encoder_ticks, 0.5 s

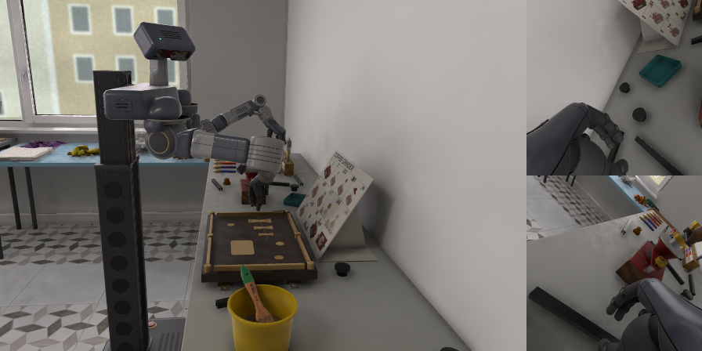R joints 22 86 -106 96 109 -43 -41, 367 56 48, 0 1 -100, -22 97 1, 32, tips 15 23 124, 24 70 126, 6 70 125, -10 40 66, -22 40 59. L joints 71 76 -52 59 89 -94 -57, 493 502 180, 0 0 -100, -77 64 0, 21, tips 15 -29 124, 24 -65 126, 7 -65 126, -10 -40 66, -21 -39 60. Torso joints 528. Base. Camera 239 -1369 555, 10 96 -26, 99 -10 2
2299,3024,843,3140,3283,1559,1580,32,15,23,124,24,70,126,6,70,125,-10,40,66,-22,40,59,2857,2912,1457,2714,3059,981,1403,21,15,-29,124,24,-65,126,7,-65,126,-10,-40,66,-21,-39,60,528,0,0,2048

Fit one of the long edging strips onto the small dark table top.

2294,2989,814,3126,3248,1583,1574,23,15,27,124,24,64,126,6,65,125,-10,40,66,-21,39,60,2857,2911,1457,2715,3058,981,1403,21,15,-29,125,23,-64,126,7,-65,126,-10,-40,66,-21,-39,60,528,0,0,2048
